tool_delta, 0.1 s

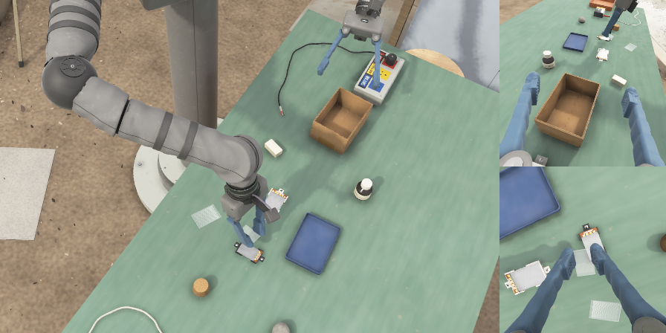R 71 1095 479, 18 96 -21, -68 -3 -74, 24. L 301 987 860, -27 41 -87, -94 5 32, 124. Camera 1144, 5 86 51, 100 -6 0

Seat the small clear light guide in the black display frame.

R513515516502490483498 L500500500500500500500
